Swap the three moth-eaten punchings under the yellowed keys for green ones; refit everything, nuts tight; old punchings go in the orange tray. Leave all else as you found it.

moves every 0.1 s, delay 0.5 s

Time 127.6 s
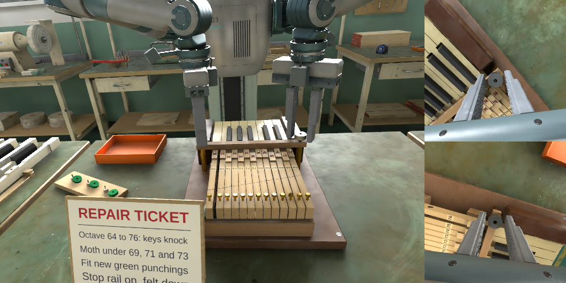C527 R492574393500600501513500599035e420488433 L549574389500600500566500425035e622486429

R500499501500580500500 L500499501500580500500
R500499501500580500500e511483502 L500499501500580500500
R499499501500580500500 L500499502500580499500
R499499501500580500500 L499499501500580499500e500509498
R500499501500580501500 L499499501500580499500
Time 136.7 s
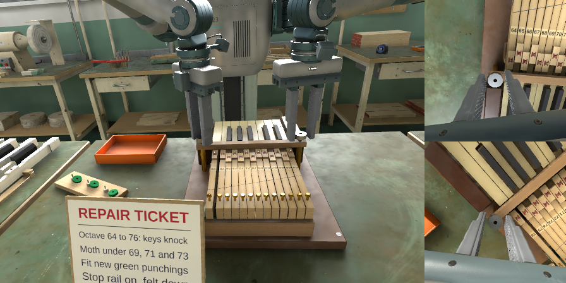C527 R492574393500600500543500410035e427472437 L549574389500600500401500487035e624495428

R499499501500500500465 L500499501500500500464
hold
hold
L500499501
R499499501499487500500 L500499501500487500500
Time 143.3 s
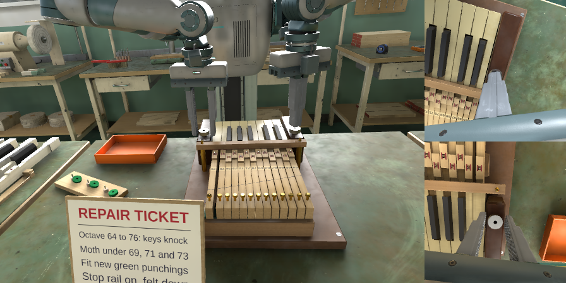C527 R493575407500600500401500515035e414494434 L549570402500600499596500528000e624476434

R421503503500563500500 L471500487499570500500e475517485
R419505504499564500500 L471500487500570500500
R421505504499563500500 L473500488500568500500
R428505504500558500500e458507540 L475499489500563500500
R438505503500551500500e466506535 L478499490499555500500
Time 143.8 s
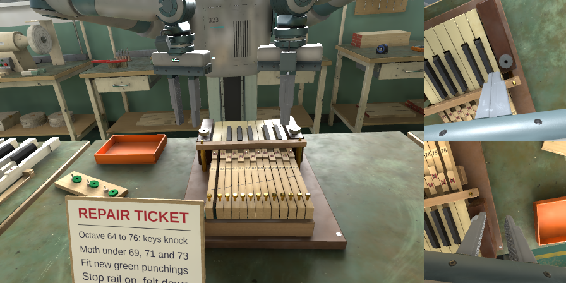C527 R478568406500600500416500554035e402489442 L540568397500600499589500454000e617480429

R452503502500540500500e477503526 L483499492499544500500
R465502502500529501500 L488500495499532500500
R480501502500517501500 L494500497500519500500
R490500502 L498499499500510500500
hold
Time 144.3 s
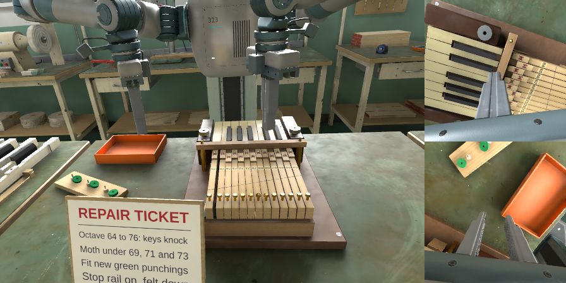C527 R449571406501600500481500598035e382492458 L530568392500600500523500403000e608486424

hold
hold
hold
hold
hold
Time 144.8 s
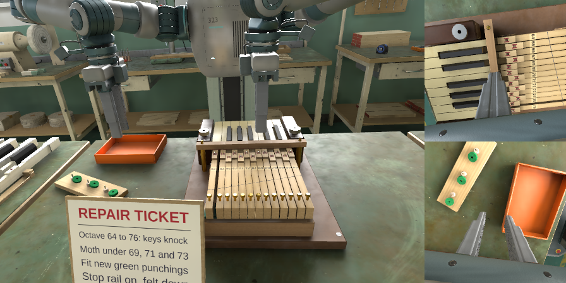C527 R440572406500600500507500600035e377492463 L526568390500600500494500400000e605488422

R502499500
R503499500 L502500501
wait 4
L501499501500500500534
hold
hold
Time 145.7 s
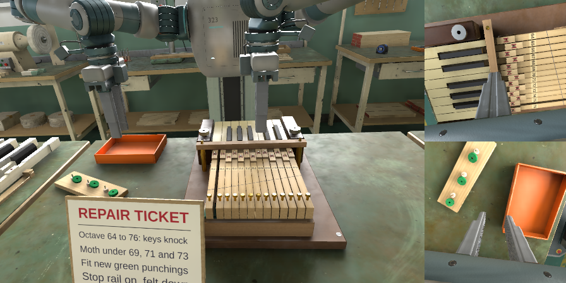C527 R440572406500600500507500600035e378492463 L527568390500600500494500400000e605488422

hold
L501501501
L500508502
L500516503500501500500
L500521503
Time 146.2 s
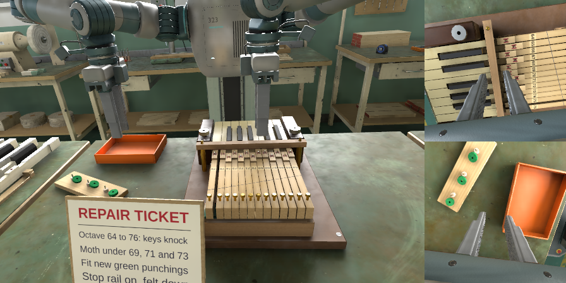C527 R440572406500600500507500600035e378492463 L527568390500600500494500400034e605488422

L501520502
L501517501
L501514501
L501510501
hold
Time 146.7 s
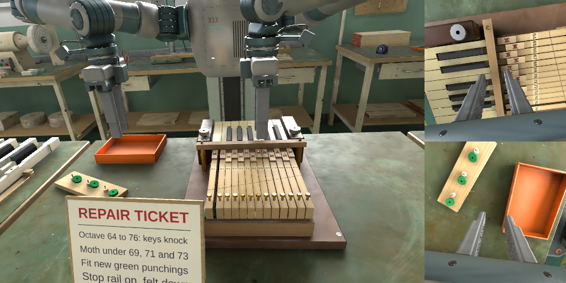C527 R440572406500600500507500600035e378492463 L526572390500600500493500400034e605490422

R501498501
hold
L501499501
hold
L501499501500500500466
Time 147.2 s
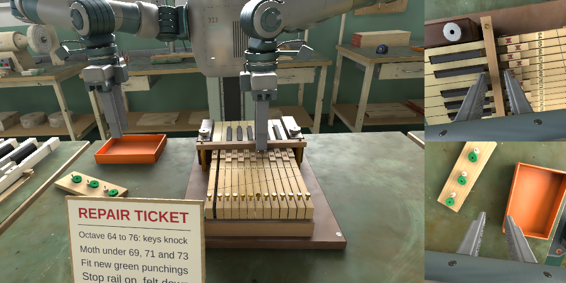C527 R440572406500600500507500600035e378492463 L527578390500600500493500400034e605493421

hold
hold
hold
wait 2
L501492501
L501486501
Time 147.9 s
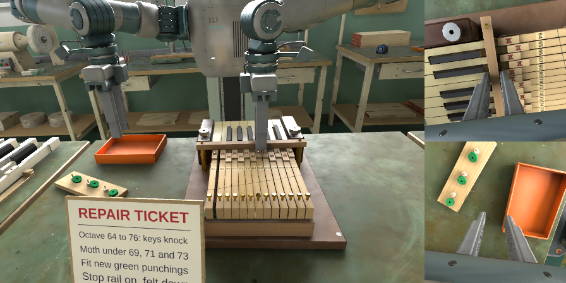C527 R440571406500600500507500600035e378492463 L527578390500600500493500400015e605493421

L501480501
L503478501500502500500
L513477500500509500500
L528478498500519500500e523492508
L549482496500534500500e542497513
L568488494500547500500e557503518
L581493494500556500500e566511522
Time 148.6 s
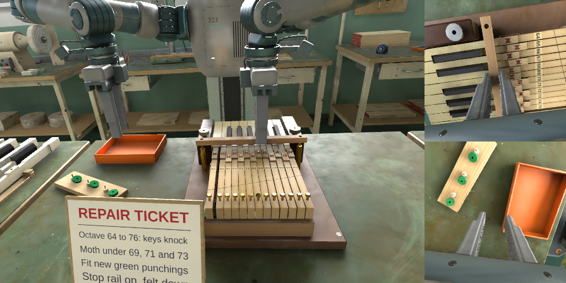C527 R440571406500600500507500600035e378492463 L527573390500600500493500400014e605491421

L586497493500560500500e568515526
L588499493501562500500e565515529
L588500493500563499500
L586504493500562499500
L582511494500559499500
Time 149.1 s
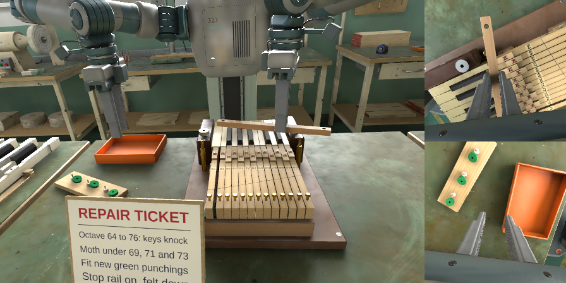C527 R440571406500600500507500600035e378492463 L544567389500600499451499413014e621490427

L567530496500548499500
L549548497500536499500
L528560499e513530506
L513561499500511500500e503528499
L505553500
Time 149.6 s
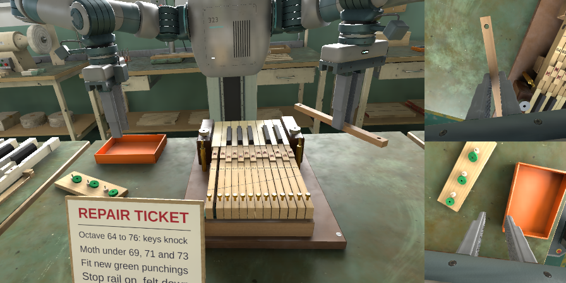C527 R440571406500600500507500600035e378492463 L577568387499600500403499475014e644496440

L501543501
L501532502
L500524502
L500514501
hold
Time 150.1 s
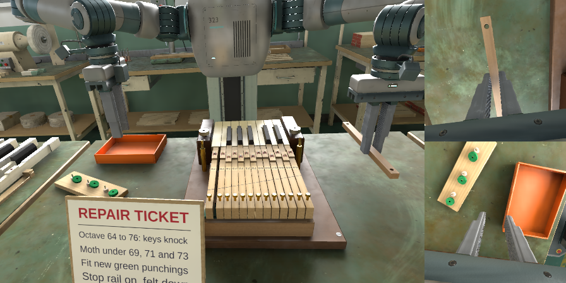C527 R440571406500600500507500600035e378492463 L590588386500600501400500507014e651507444

L500502501
L500500501
hold
hold
hold
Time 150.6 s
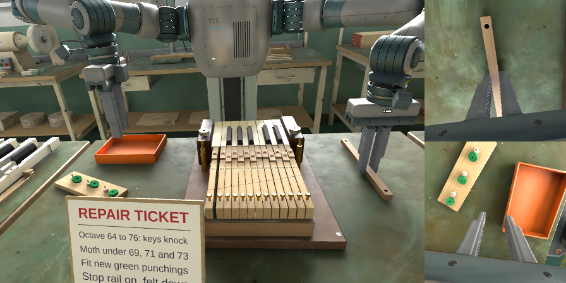C527 R440571406500600500507500600035e378492463 L590598386499600501400499507014e651512443

hold
L499499501
hold
hold
L499499501500500500516
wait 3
L500491501
L500475501
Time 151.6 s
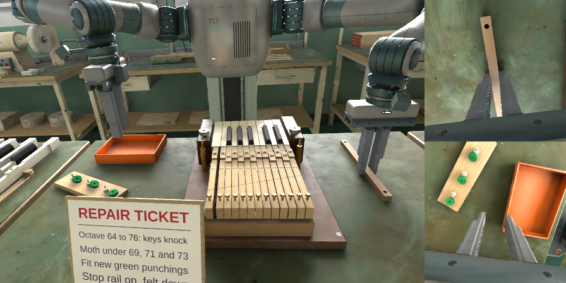C527 R440571406500600500507500600035e378492463 L590598386499600500400499507016e651512443

L500456501
L500439501e501473503
L494434505e498468502
L483435511
L466449521
L448466531
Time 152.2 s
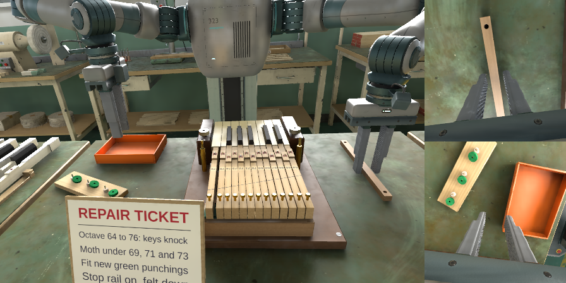C527 R440571406500600500507500600035e378492463 L590595386499600500400499507030e651510444

L435483539
L427493544e461487474
L424497546500500500500
L423499547
L422499547
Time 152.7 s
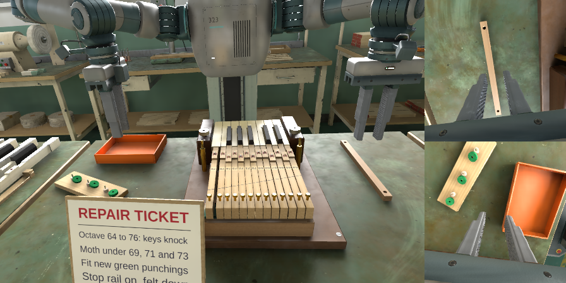C527 R440571406500600500507500600035e378492463 L584572389499600500400499507030e649499443

L423499547e437492470
L424500546e434489473
L426500545e432490476
L435505540
L448511532
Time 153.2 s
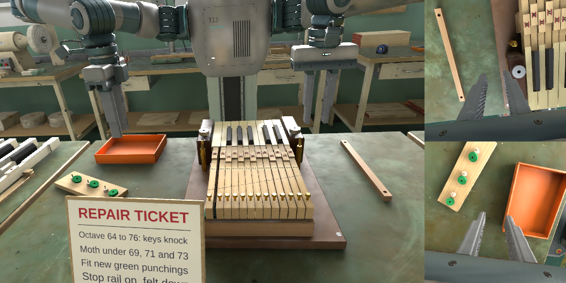C527 R440571406500600500507500600035e378492463 L555570404500600500400500507030e633494433

L465518523
L481523513
R502499501 L492524507
L498523503
L500518501
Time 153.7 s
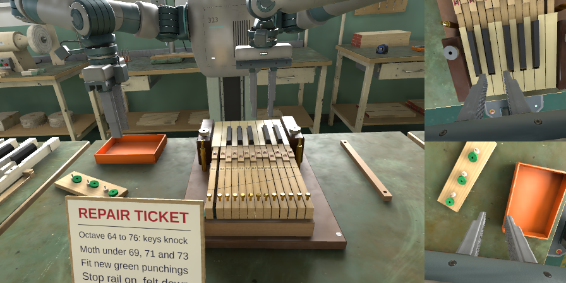C527 R440571406500600500507500600035e378492463 L527570420500600500400500507030e609491423

L501511501500500500500
hold
hold
hold
hold
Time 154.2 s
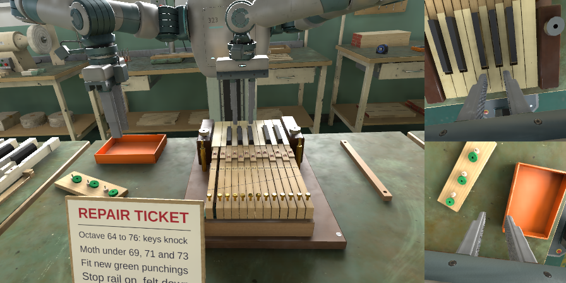C527 R440571406500600500507500600035e378492463 L520579424500600500400500507030e603496420

hold
hold
L502500501
hold
hold
L502500501500500500469
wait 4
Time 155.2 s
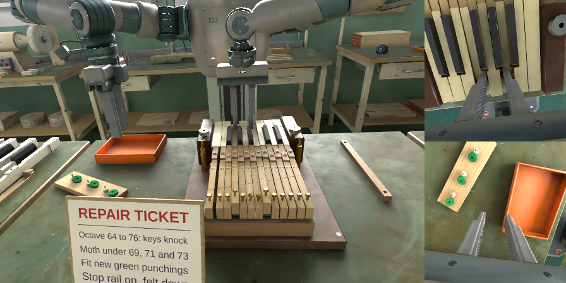C527 R440571406500600500507500600035e378492463 L520581424500600500400500507030e603497420

hold
L501492501
L501485501
L501477501
L501473500
L501470501e502481504
L501468500e501479505
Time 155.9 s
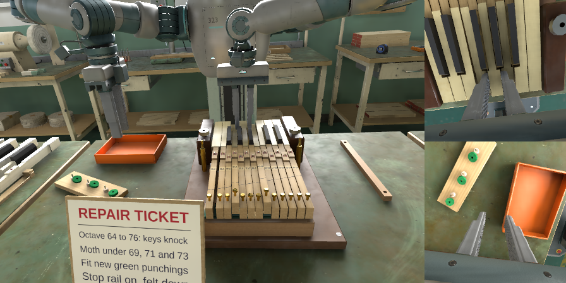C527 R440571406500600500507500600035e378492463 L520581424500600500400500507022e603497420

L501470501
L501474501
L501483501499500500500
hold
hold
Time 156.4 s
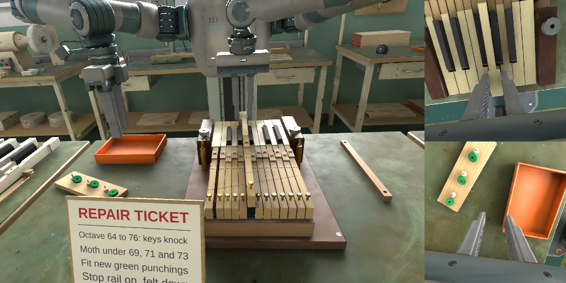C527 R440571406500600500507500600035e378492463 L520571424500600501400500507022e604491421

L501498501
hold
hold
L516499499
L533499497
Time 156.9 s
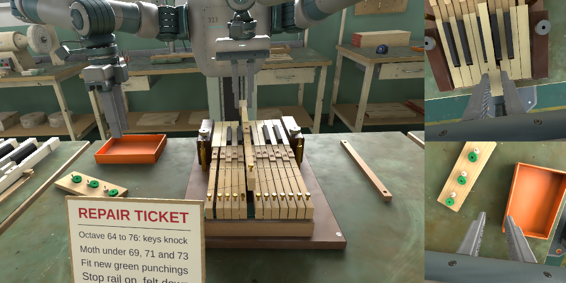C527 R440571406500600500507500600035e378492463 L520565424500600501400500507022e604487422

L556499495
L572499494e571507523
L582499493e579507531
L586499492e580509537
L587499492e580512543
L587500492e576514547
L583503493e569516548
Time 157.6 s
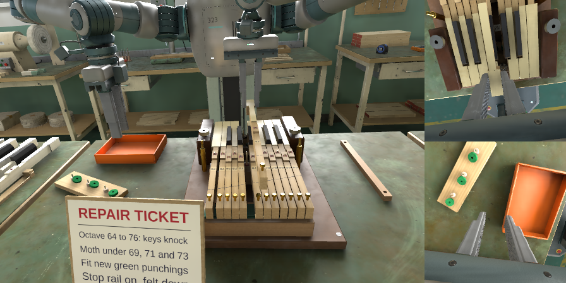C527 R440572406500600500507500600035e378492463 L530565423500600500400500507022e618489426

L576509494e560519546
L557526496e542524533
L537544498e526528519
L519555499e511531505
L508558500e503529498
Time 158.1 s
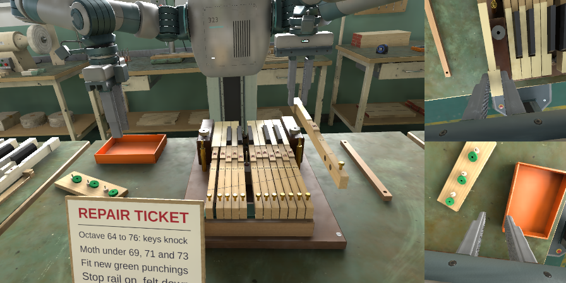C527 R440571406500600500507500600035e378492463 L562565421499600500400499507022e648493444

L502551501e499525495
L500543502
L500533502
L500525501
L500515500
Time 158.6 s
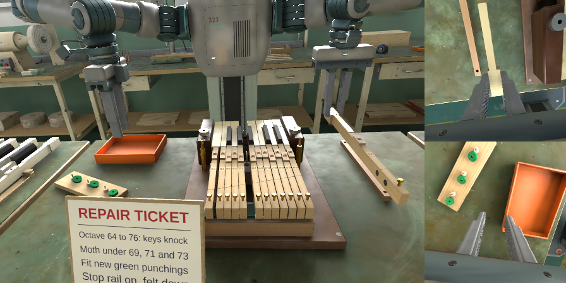C527 R440571406500600500507500600035e378492463 L581578420500600501400500507022e658503452

hold
L500502501
hold
hold
L500500501500500500510
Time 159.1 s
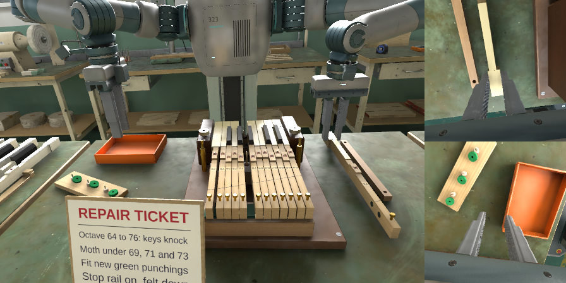C527 R440571406500600500507500600035e378492463 L581594420500600501400500507022e658510451

L500500501500500500509
hold
hold
L500490501
L500475501
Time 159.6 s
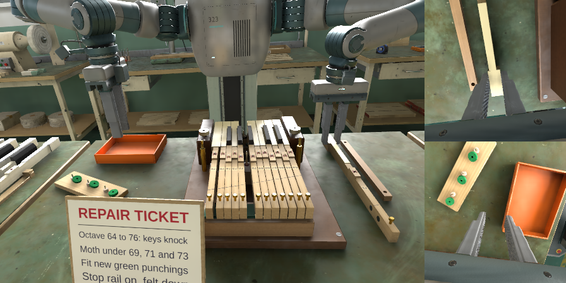C527 R440571406500600500507500600035e378492463 L581595420500600500400500507032e658510451

L499456501
L498441501e501472504
L488438502e492466497
L471444504
L451459506
L433476508
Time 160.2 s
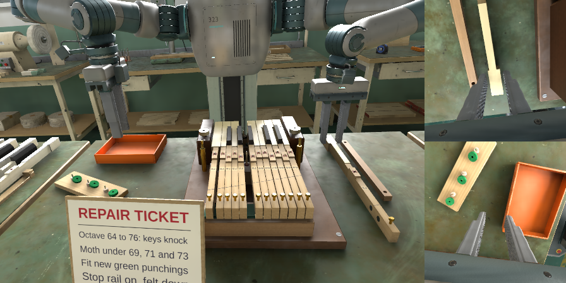C527 R440571406500600500507500600035e378492463 L581591420500600500400500507031e659508452

L422488509e433484451
L416495510e425486451
L414498511e421487455
L413499511
L414500511
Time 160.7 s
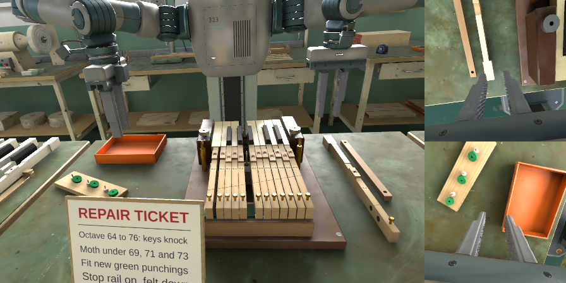C527 R440571406500600500507500600035e378492463 L572571420500600500400500507031e650496445

L417500510
L427505509e427501478
L442512508e441506484
L461518506e460511489
L479522504e476514493
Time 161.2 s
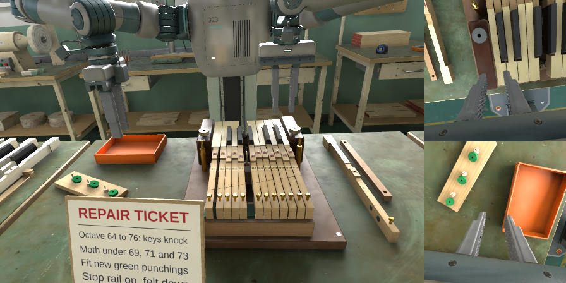C527 R440571406500600500507500600035e378492463 L540570422501600500400501507031e620491427

L491523502
L498523501
L500518501
L501511501
hold
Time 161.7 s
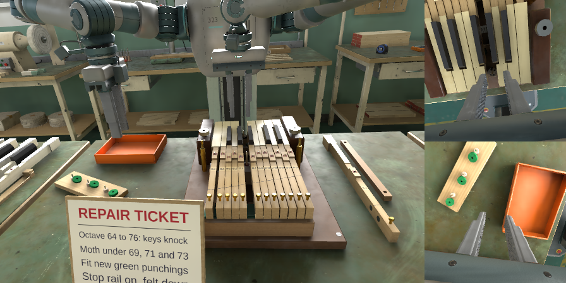C527 R440571406500600500507500600035e378492463 L515573424501600500400501507031e598493420

hold
hold
hold
L501500501500500500469
hold
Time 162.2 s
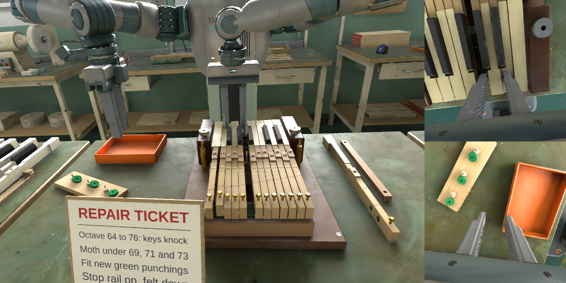C527 R440571406500600500507500600035e378492463 L514581424500600500400500507031e597497419

hold
hold
hold
hold
L501492501
L501485501
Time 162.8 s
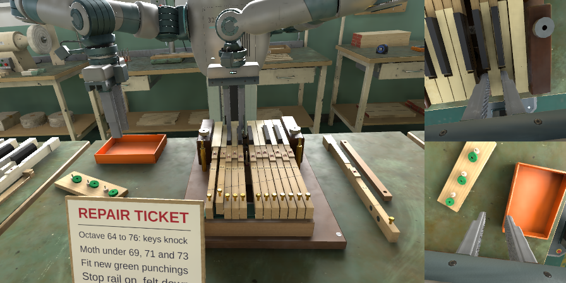C527 R440571406500600500507500600035e378492463 L514581424500600500400500507022e597497418

L501477501
L501473501
L501470501
L501468501
L501470501
L501474501
L501483501
hold
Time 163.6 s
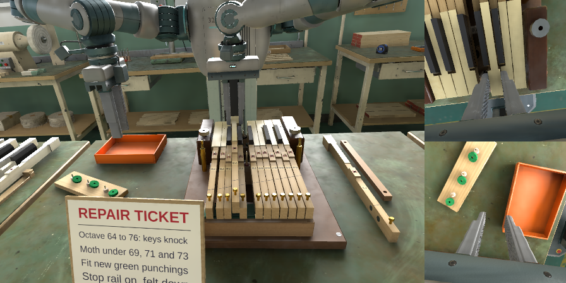C527 R440571406500600500507500600035e378492463 L514575424500600501400500507022e598493419

hold
hold
hold
L515498499e514498503
L531498497e530499506
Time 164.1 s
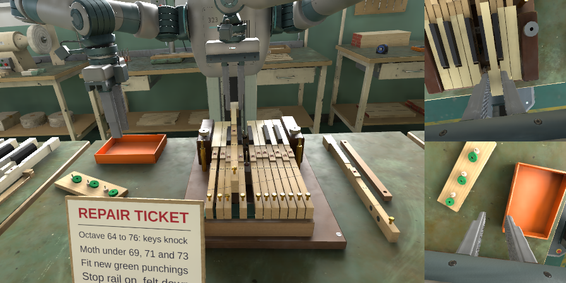C527 R440571406500600500507500600035e378492463 L514566424500600501400500507022e598488421

L552499495e552500512
L567499494
L577499494499500500500
L581499493
L583499493e577511534
L582501493e576511539
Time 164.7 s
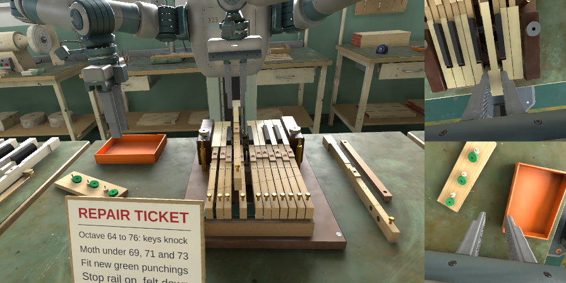C527 R440572406500600500507500600035e378492463 L519565424500600501400500507022e605488422

L576505494e567513539
L567512495e557516536
L548528496e539523524
L531545498e523529512
L515555499e511533502
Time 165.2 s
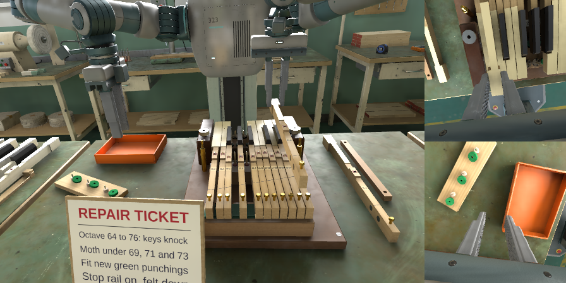C527 R440571406500600500507500600035e378492463 L547565422499600500400499507022e635491434

L506555500e501531496
L502549501e498527495
L500541501
L500532501
L500525501
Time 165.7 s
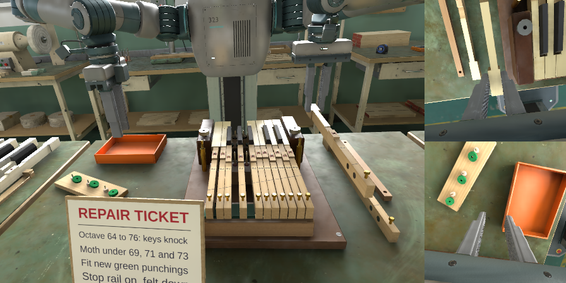C527 R440571406500600500507500600035e378492463 L569574421500600500400500507022e650500444

L500516501
hold
hold
hold
L500500501500500500510
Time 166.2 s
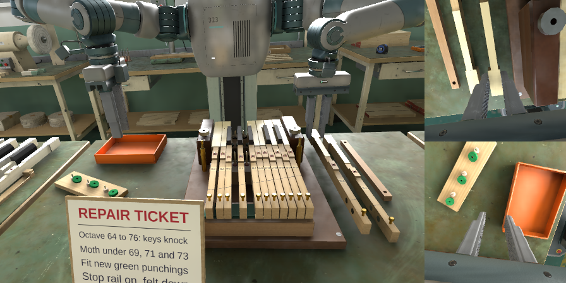C527 R440571406500600500507500600035e378492463 L570592420500600500400500507022e650509443

L500500501500500500509
hold
hold
L500496501
L500483501
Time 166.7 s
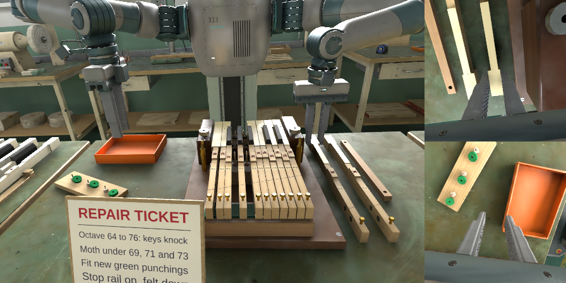C527 R440571406500600500507500600035e378492463 L570595420500600500400500507030e650510443

L500466501
L499447501e501471504
L494436502e496463502
L477439503
L457451506500500500500
L436469507
